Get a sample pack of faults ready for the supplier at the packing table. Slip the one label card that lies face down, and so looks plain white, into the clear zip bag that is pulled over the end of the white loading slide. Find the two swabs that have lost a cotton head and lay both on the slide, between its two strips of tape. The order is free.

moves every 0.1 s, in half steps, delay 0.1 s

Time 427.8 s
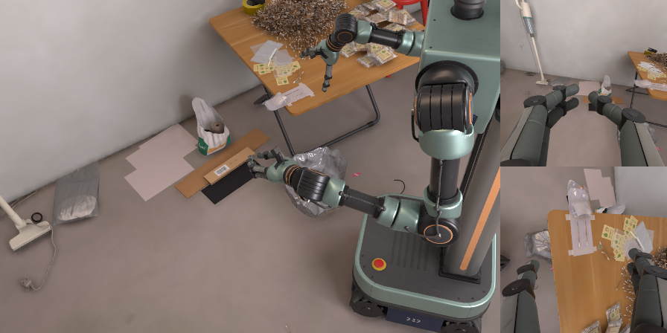C549 R529796619460588525458459581126t500425645i512574646m488574647e629762596 L480778502436531570574501567013t500516645i512485646m488486647e592768434

hold
hold
hold
hold
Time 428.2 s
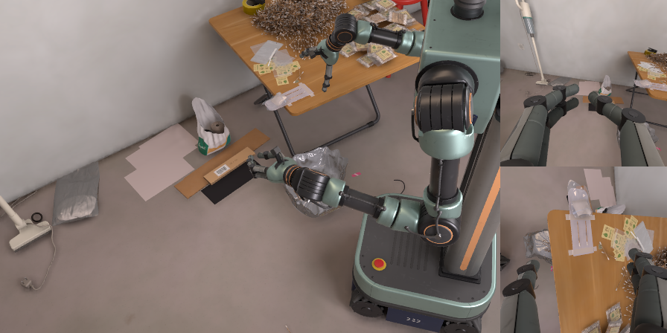C549 R529796619460588525458459581126t500425645i512574646m488574647e629762596 L480778502436531570574501567013t500516645i512485646m488486647e592768434

hold
hold
hold
hold
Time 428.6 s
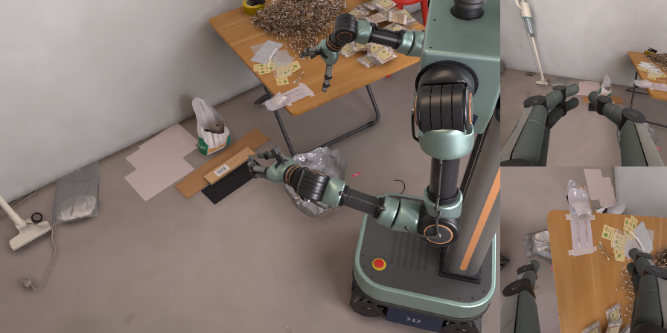C549 R529796619460588525458459581126t500425645i512574646m488574647e629762596 L480778502436531570574501567013t500516645i512485646m488486647e592768434

hold
hold
hold
hold
